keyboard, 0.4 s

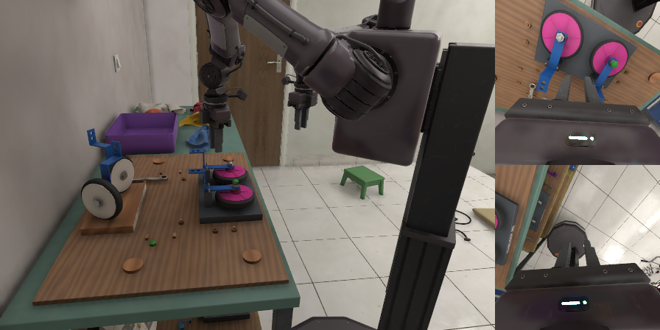R 198 347 1157, 0 100 0, 71 0 70, 26. L -85 350 936, 0 100 0, 46 1 -89, 26. Base. Camera 531, 1 40 92, 100 -2 0

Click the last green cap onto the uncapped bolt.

R> a1 L> a56 f8 s102 q29
